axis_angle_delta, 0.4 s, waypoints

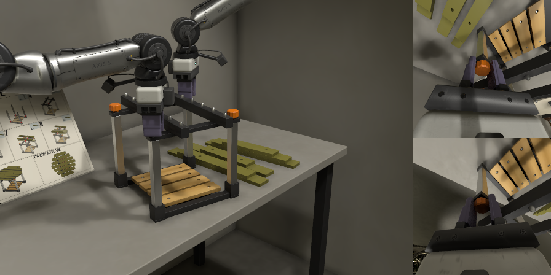R 126 109 972, 0 0 -100, -84 54 0, 27. L -105 317 972, 1 0 -100, 74 -68 0, 26. Base. Camera 1052 -291 1317, -81 47 -35, 50 86 -1

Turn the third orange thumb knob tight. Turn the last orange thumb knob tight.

right position: -0.1 0.0 0.0; rotation: 0.00 0.00 -1.00 53.6; gripper: 1.8
left position: -0.2 0.2 0.0; rotation: 0.01 0.01 -1.00 54.9; gripper: 1.8
base: 0.0 0.0 0.0
